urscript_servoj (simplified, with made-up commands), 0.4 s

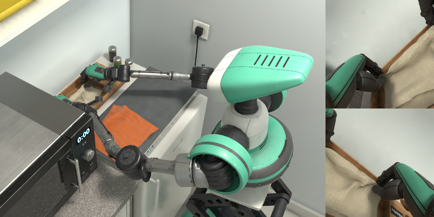R joints 65 18 -54 56 11 -34 45, 780 -120 898, 48 4 -88, 87 8 48, 0, tips 22 41 124, 21 57 126, 4 55 125, -13 55 121, -28 57 110. L joints 74 12 -70 47 13 -31 50, 791 78 895, 50 3 -87, -85 19 -48, 0, tips 20 -43 123, 21 -58 127, 4 -54 126, -13 -55 121, -28 -57 110. Torso joints 246. Base. Camera -111 995 2211, 29 -63 -72, -89 -46 5
right: servoj([1.1391, 0.3076, -0.9510, 0.9811, 0.1978, -0.5985, 0.7861])
right: rq_move(255)
right: set_thumb([0.022, 0.041, 0.124])
right: set_index([0.021, 0.057, 0.126])
right: set_middle([0.004, 0.055, 0.125])
right: set_ring([-0.013, 0.055, 0.121])
right: set_little([-0.028, 0.057, 0.110])
left: servoj([1.2861, 0.2147, -1.2214, 0.8169, 0.2196, -0.5369, 0.8749])
left: rq_move(255)
left: set_thumb([0.020, -0.043, 0.123])
left: set_index([0.021, -0.058, 0.127])
left: set_middle([0.004, -0.054, 0.126])
left: set_ring([-0.013, -0.055, 0.121])
left: set_little([-0.028, -0.057, 0.110])
set_torso([0.246])
set_base([0.000, 0.000, 0.0000])

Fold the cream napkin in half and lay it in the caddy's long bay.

right: servoj([1.1645, 0.2519, -0.9494, 0.8503, 0.1788, -0.5272, 0.7830])
right: set_thumb([0.022, 0.044, 0.123])
right: set_index([0.021, 0.055, 0.126])
left: servoj([1.3075, 0.1301, -1.2209, 0.6465, 0.2206, -0.4491, 0.8603])
left: set_thumb([0.021, -0.046, 0.122])
left: set_index([0.021, -0.054, 0.125])
left: set_middle([0.004, -0.054, 0.125])
set_base([0.000, 0.000, 0.0005])
